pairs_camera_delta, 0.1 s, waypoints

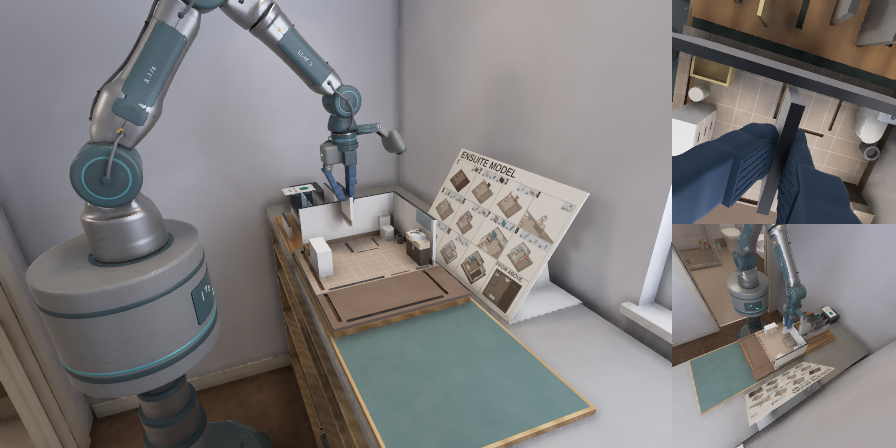R 31 -68 1071, 7 91 40, 95 -19 25, 7. Base. Camera 562, -7 -91 -41

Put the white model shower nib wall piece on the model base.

position x=+3 y=+44 z=+19 rotation rx=-0.3 ry=+0.2 rz=-0.2 grip=-6 | base forward=+0 left=+1 turn_left=+0.0
